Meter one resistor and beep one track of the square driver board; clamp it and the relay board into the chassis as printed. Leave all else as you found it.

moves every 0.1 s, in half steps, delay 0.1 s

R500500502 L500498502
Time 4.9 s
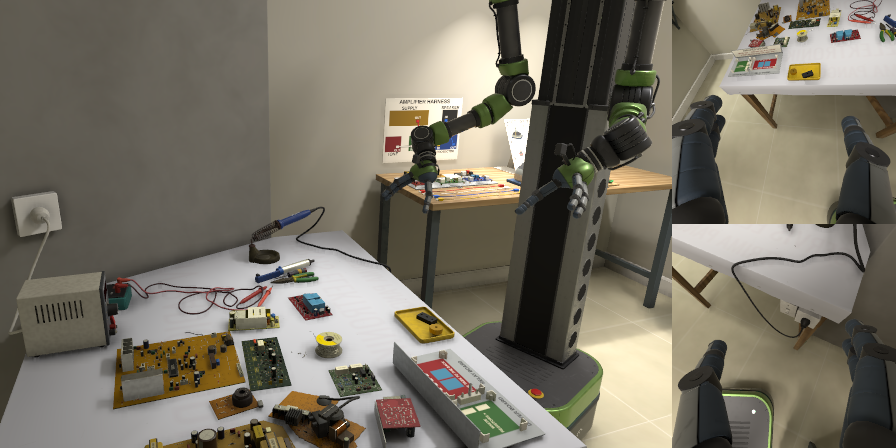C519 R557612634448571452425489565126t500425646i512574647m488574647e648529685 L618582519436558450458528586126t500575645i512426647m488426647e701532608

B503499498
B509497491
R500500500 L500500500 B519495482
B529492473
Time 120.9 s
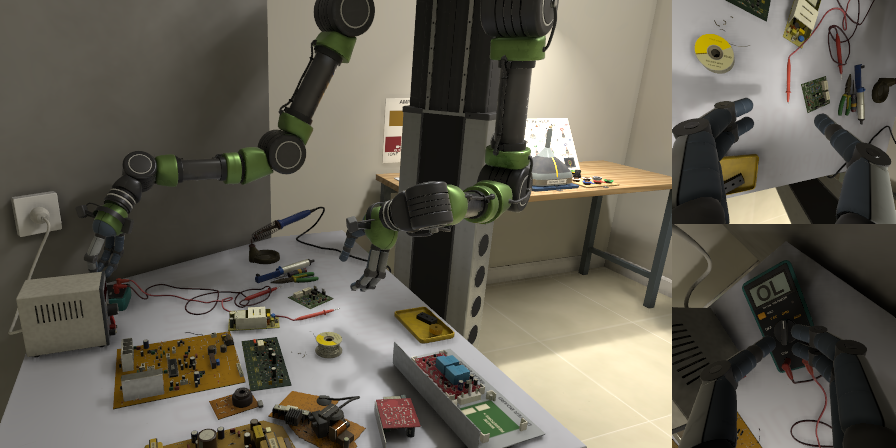C519 R374620509472595485510519598017t500482645i512516646m488516647e468564574 L512608490456588520464462585068t500543646i512458647m488459647e597573531

R495514497500502500500t500510496i500492497m500491497
R492524494t500502499i500498499m500498499
R492528494t500511496i500491497m500491497
R494528493t500498503i500502502m500503502
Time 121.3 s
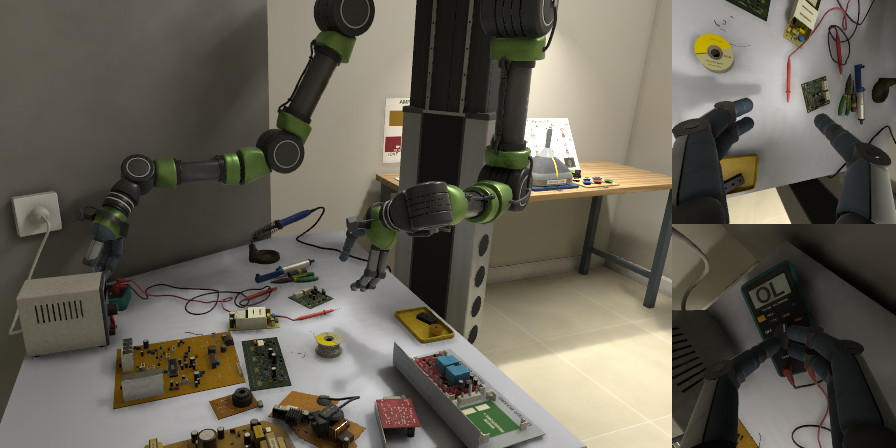C519 R373622508472595485511519598008t500487643i512512645m488511645e467563573 L512608490456588520464462585068t500543646i512458647m488459647e597573531

R495524495t500504499i500497500m500496499
R497516497t500495503i500504502m500503502
R498512499m500503501
Rm500504502
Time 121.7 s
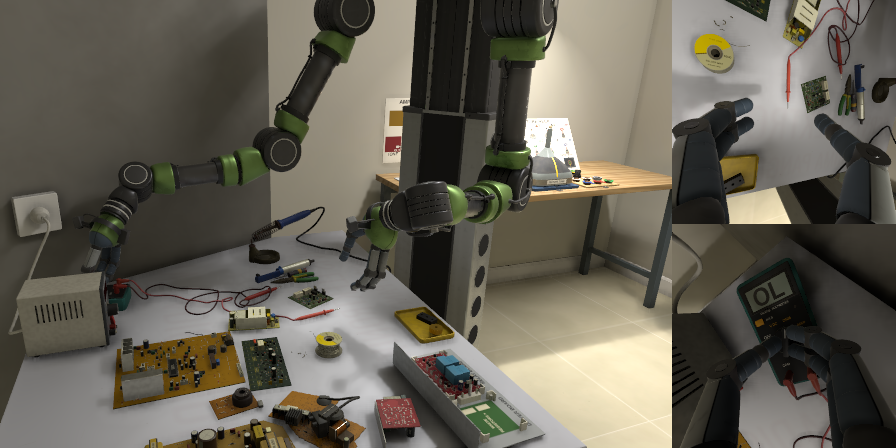C519 R372626507472595485511519598006t500488644i512512646m488511645e465562572 L512608490456588520464462585068t500543646i512458647m488459647e597573531

Rm500505502
hold
Rm500505503
Rm500505503
Rm500506503
R500508500500502502500m500506504
R502506500508502500500m500507504
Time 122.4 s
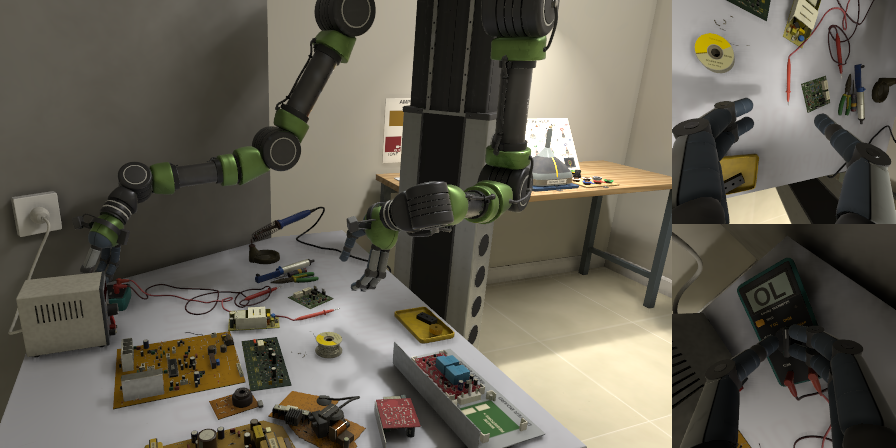C519 R372626507472595485511519598010t500486646i512514646m488512645e465562572 L512608490456588520464462585068t500543646i512458647m488459647e597573531

R502504500516504500500
R504502499525504500500m500507504
R504500499529504499500m500508504
hold
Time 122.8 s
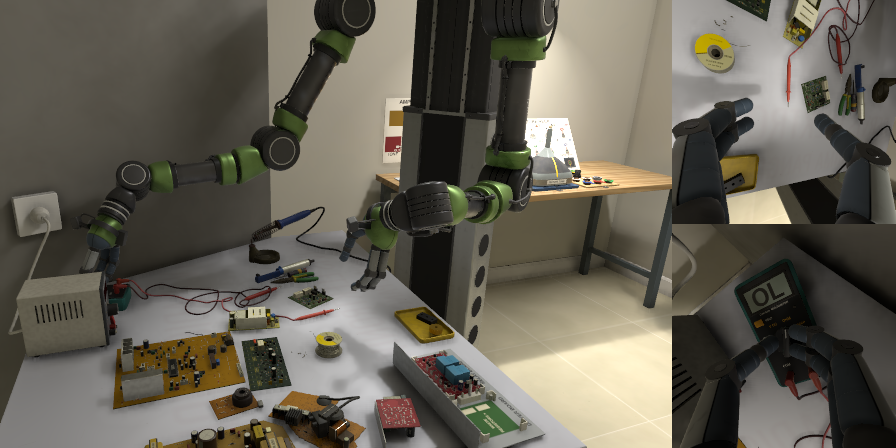C519 R372626507472596493513510599010t500486646i512514646m488512646e464561570 L512608490456588520464462585068t500543646i512458647m488459647e597573531

hold
hold
hold
R503502503502500500500
